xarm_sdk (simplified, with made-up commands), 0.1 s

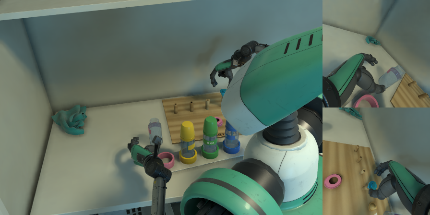R 497 -521 134, 1 0 -100, 100 9 1, 51, tips 15 13 124, 23 80 125, 6 80 125, -10 40 66, -21 39 60. L 558 -88 71, 40 -85 -34, -90 -43 0, 74, tips 15 -2 124, 24 -91 125, 7 -92 125, -10 -40 66, -22 -39 60. Base. Camera -126 545 883, 56 -60 -57, -76 -65 -6
right.set_servo_cartesian([496.7, -521.2, 134.3, 179.6, 0.2, 95.4])
right.set_gripper_position(454)
right.move_thumb(15.0, 13.4, 124.2)
right.move_index(23.4, 79.6, 124.9)
right.move_middle(5.8, 79.8, 125.0)
right.move_ring(-9.8, 40.2, 65.8)
right.move_little(-20.9, 39.5, 59.8)
left.set_servo_cartesian([557.6, -87.6, 71.0, 179.9, -70.1, -64.5])
left.set_gripper_position(655)
left.move_thumb(15.1, -2.4, 124.2)
left.move_index(23.8, -91.2, 125.2)
left.move_middle(6.7, -91.5, 125.1)
left.move_ring(-9.8, -40.2, 65.7)
left.move_little(-21.7, -39.1, 59.8)
base.move(0.0, 0.0, 0.0)

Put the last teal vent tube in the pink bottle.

right.set_servo_cartesian([492.8, -534.9, 128.9, 179.8, 0.4, 95.4])
right.move_thumb(15.0, 13.2, 124.2)
right.move_index(23.3, 79.8, 124.9)
right.move_middle(5.8, 79.2, 125.0)
right.move_ring(-9.9, 40.2, 65.6)
right.move_little(-20.8, 39.4, 59.2)
left.set_servo_cartesian([557.5, -87.4, 71.0, 179.9, -70.2, -64.4])
left.set_gripper_position(657)
left.move_thumb(15.2, -2.3, 124.2)
left.move_index(23.7, -90.8, 125.1)
left.move_middle(6.6, -90.9, 125.1)
left.move_ring(-9.9, -40.4, 65.5)
left.move_little(-21.5, -39.1, 59.9)
